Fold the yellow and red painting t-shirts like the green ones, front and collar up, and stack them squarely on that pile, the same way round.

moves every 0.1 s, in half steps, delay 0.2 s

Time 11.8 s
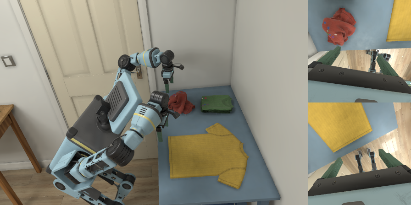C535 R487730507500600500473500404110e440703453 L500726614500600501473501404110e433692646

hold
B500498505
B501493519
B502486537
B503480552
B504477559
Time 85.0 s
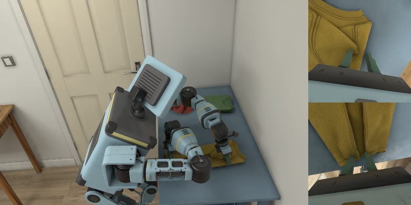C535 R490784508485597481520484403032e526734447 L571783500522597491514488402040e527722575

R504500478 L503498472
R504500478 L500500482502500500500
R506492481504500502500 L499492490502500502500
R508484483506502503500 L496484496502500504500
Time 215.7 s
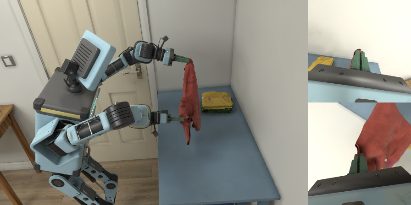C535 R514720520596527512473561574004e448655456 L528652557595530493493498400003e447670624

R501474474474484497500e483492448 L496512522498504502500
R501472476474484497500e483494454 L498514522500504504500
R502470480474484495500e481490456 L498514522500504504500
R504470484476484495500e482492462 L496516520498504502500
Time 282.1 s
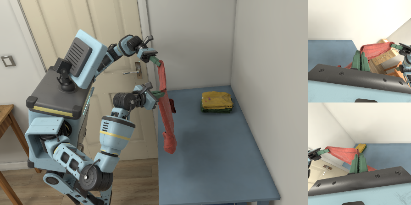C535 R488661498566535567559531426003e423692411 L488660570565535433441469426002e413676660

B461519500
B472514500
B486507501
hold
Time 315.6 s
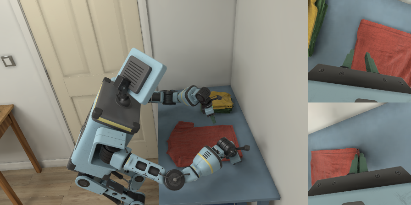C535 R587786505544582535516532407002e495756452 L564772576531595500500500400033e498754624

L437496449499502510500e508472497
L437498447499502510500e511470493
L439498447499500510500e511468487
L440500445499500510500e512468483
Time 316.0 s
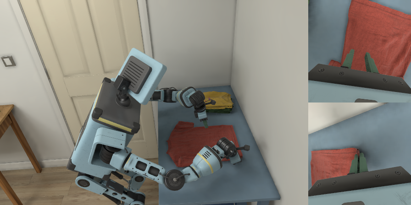C535 R587785505544582535516532406002e495756452 L551771565524597500499500400033e500749625

L440498445499500510500e512464481
L441500445499500510500e513462477
L444500444495500508500e510464479
L444502444495500508500e508464479
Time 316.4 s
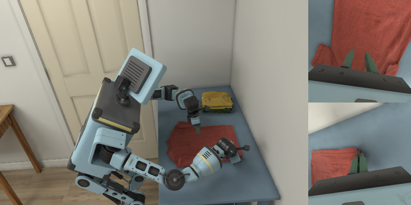C535 R587786505544582535516532406002e495756452 L537771553518598499500500400033e502742621

L441502445495502510500e509462473
L442502443495500508500e506484466
L444504442495500508500e504500458
L446504442495500508500e503508454
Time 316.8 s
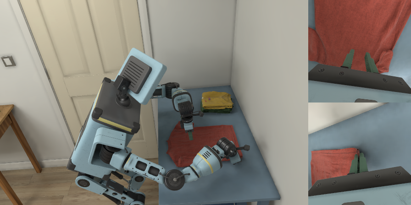C535 R587785505544582535516531406002e495756452 L525771540512599496499496400033e504734616

L446504442495500508500e501512452
L446504440495502508500e499510450
L446508440495502508500
L446510440495500508500
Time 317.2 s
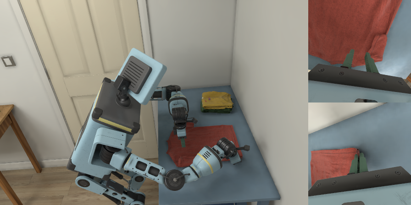C535 R587786505544582535516531406002e495756452 L512772527507600493500493400033e505735606

L446508440495500508500
L448508438495500508500
L450510438495500508500
L452510441495500506500
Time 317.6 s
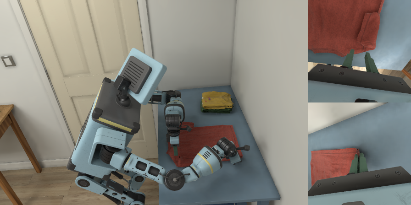C535 R587786505544582535516531406002e495756452 L500774514501599490499490401033e504737594

L456508445497500506500
L465506456497500506500
L477506469498500504500
L488504485
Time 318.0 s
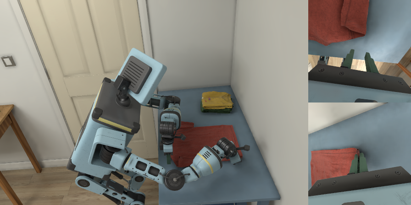C535 R587786505544582535516531406002e495756452 L490776500496599487500487401033e501740582

hold
L500500500
hold
hold
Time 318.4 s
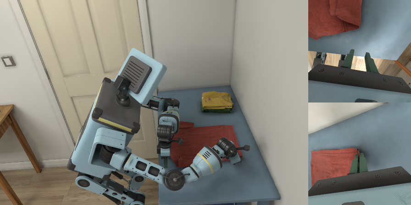C535 R587786505544582535516532406002e495756452 L486777496495599486500486401033e500741578

R498500498 B501500500
R492500497 B503501500
R488500497 B505502500
R487500495 L502500500 B507503500
R483500494 B509504499
R479500492 B511504499
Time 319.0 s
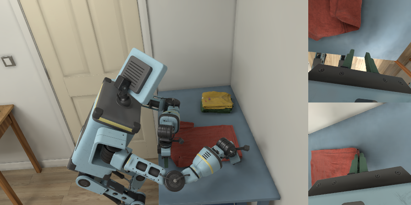C535 R586785505544582535516531406002e495757451 L487777496495599486500486401033e501741578

R477500491 B512505500
R475502491 B513505500
R473500491 B514505499
R473500491 B514505499
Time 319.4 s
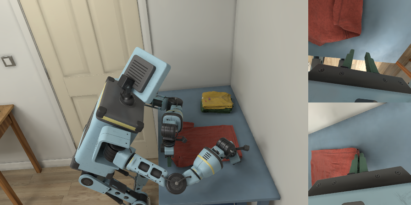C535 R586785505544582535516531406002e497759448 L492777498495599486500486401033e506741580

R473500489e485500474 B514506500
R471500491 B514506500
R473500493 B513505499
R477502491 B512505499
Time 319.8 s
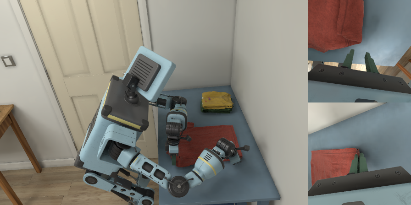C535 R586785505545582535516531406002e500760444 L499777501495599486500486401033e513740583

R477500489 B511504500
R481500492 B510504500
R485500494500498500500 B508503500
R488500497 B506502499
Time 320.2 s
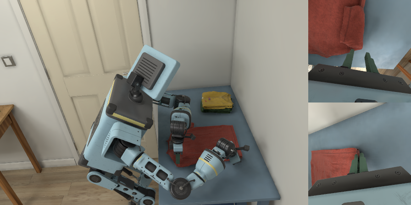C535 R586785505544582535516531406002e502761442 L504777503494599486500486401033e517741584

R490500497 B504502500
hold
hold
hold
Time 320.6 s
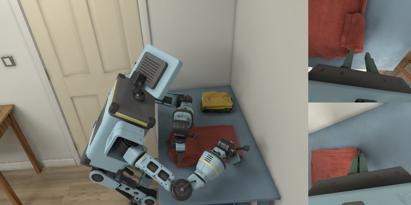C535 R586786505544582535516531406002e503762441 L507777503494599486500486401033e520740585

hold
hold
hold
R500500502 L500500502 B500499500
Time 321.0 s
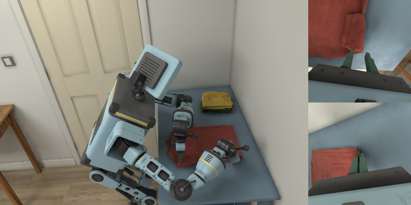C535 R586785505544582535517531407002e503762442 L507777504495599486500486401033e520740585

R501500508 L501500508 B500497500
R500500514 L500500514 B499493500
R502500518 L502500518 B499490500
R502500520 L502500520 B499488501
R502500522 L501500524 B499487501
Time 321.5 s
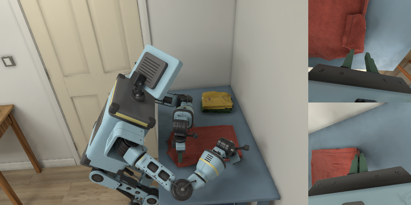C535 R586786506544583535517531406002e503762441 L507777504495599486500486401033e521741586

R501500526 L501500526 B499487500
R501500524 L502500522 B499488500
R502500520 L502500520 B499489501
R500500514 L500500516 B500492501
